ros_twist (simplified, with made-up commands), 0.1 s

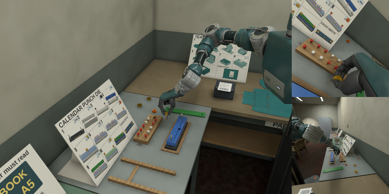R 436 -291 900, 1 1 -100, 88 -47 0, 7, tips 15 35 124, 24 55 125, 6 57 125, -10 41 57, -21 40 52. Base. Camera 676 831 1632, -10 -87 -49, -99 12 0

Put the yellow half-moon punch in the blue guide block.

twist: {linear: {x: -0.114, y: 0.165, z: 0.002}, angular: {x: 0.00, y: 0.00, z: 0.00}}
gripper: {position: 0.000}
thumb: {thumb_x: 0.000, thumb_y: 0.000, thumb_z: 0.000}
index: {index_x: 0.000, index_y: 0.000, index_z: 0.000}
middle: {middle_x: 0.000, middle_y: 0.000, middle_z: 0.000}
ring: {ring_x: 0.004, ring_y: 0.017, ring_z: -0.003}
little: {little_x: -0.004, little_y: 0.008, little_z: -0.009}
cmd_vel: {linear: {x: 0.000, y: 0.000}, angular: {z: 0.00}}
